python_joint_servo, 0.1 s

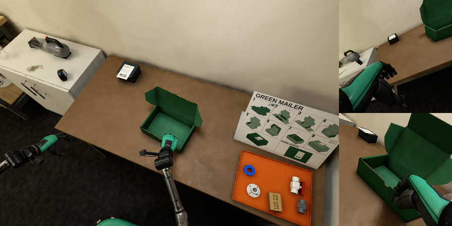R joints 64 36 -44 90 37 -62 37, 691 -163 61, 18 15 -97, 98 4 19, 0, tips 17 41 124, 21 56 126, 5 51 126, -12 47 121, -27 48 108. L joints 78 95 -65 124 74 -46 42, 510 325 119, 12 -21 -97, -99 -3 -12, 63, tips 15 -8 124, 21 -86 125, 4 -86 125, -13 -86 122, -27 -88 109. Torso joints 163. Base. Camera 386 -350 1027, 44 20 -87, 30 -95 -7
right.servo_j([1.111, 0.633, -0.772, 1.563, 0.645, -1.085, 0.654])
right.gripper.move(0.000)
right.move_thumb(0.017, 0.041, 0.124)
right.move_index(0.021, 0.056, 0.126)
right.move_middle(0.005, 0.051, 0.126)
right.move_ring(-0.012, 0.047, 0.121)
right.move_little(-0.027, 0.048, 0.108)
left.servo_j([1.354, 1.657, -1.136, 2.170, 1.285, -0.797, 0.740])
left.gripper.move(0.063)
left.move_thumb(0.015, -0.008, 0.124)
left.move_index(0.021, -0.086, 0.125)
left.move_middle(0.004, -0.086, 0.125)
left.move_ring(-0.013, -0.086, 0.122)
left.move_little(-0.027, -0.088, 0.109)
torso.move(0.163)
base.move(0.000, 0.000, 0.000)

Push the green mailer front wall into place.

right.servo_j([1.111, 0.632, -0.772, 1.565, 0.637, -1.084, 0.658])
right.move_index(0.020, 0.056, 0.126)
right.move_middle(0.005, 0.053, 0.126)
right.move_ring(-0.012, 0.048, 0.122)
right.move_little(-0.027, 0.050, 0.108)
left.move_index(0.021, -0.085, 0.125)
left.move_ring(-0.013, -0.087, 0.122)
left.move_little(-0.027, -0.087, 0.109)
